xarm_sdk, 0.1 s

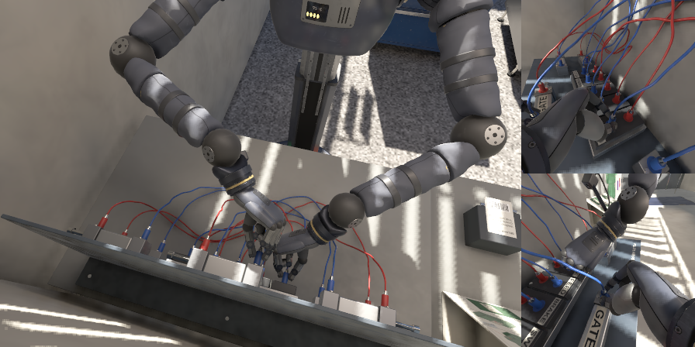R 643 -34 257, 77 1 -64, 0 100 1, 3, tips 15 34 124, 16 59 127, 7 45 63, -10 43 56, -22 41 51. L 645 30 118, 73 5 -68, 7 99 15, 2, tips 16 -35 124, 16 -60 126, 6 -45 62, -11 -43 56, -22 -42 51. Base. Camera 780 11 848, -46 -13 -88, -24 97 -1
right.set_servo_cartesian([642.8, -33.6, 256.5, 179.2, 50.5, 179.4])
right.set_gripper_position(24)
right.move_thumb(15.1, 34.2, 124.4)
right.move_index(15.7, 59.0, 126.6)
right.move_middle(6.6, 44.8, 62.7)
right.move_ring(-9.8, 42.7, 56.1)
right.move_little(-21.7, 41.3, 51.2)
left.set_servo_cartesian([644.9, 30.0, 118.4, 167.7, 46.1, 166.8])
left.set_gripper_position(21)
left.move_thumb(16.4, -34.9, 124.3)
left.move_index(15.8, -59.5, 125.6)
left.move_middle(6.4, -45.0, 62.3)
left.move_ring(-10.5, -43.1, 56.3)
left.move_little(-21.9, -41.9, 51.1)
base.move(0.0, 0.0, 0.0)

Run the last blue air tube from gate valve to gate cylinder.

right.set_servo_cartesian([642.9, -35.0, 256.5, 179.4, 50.7, 179.7])
right.set_gripper_position(46)
right.move_thumb(15.7, 31.9, 124.3)
right.move_index(16.2, 61.6, 126.5)
right.move_middle(6.5, 45.3, 63.0)
right.move_ring(-9.9, 42.6, 56.3)
right.move_little(-21.4, 41.4, 51.3)
left.set_servo_cartesian([643.5, 30.7, 117.7, 167.6, 46.2, 166.9])
left.set_gripper_position(44)
left.move_thumb(17.4, -32.6, 123.7)
left.move_index(15.8, -62.1, 125.1)
left.move_ring(-10.3, -42.9, 56.6)
left.move_little(-21.4, -41.7, 51.5)
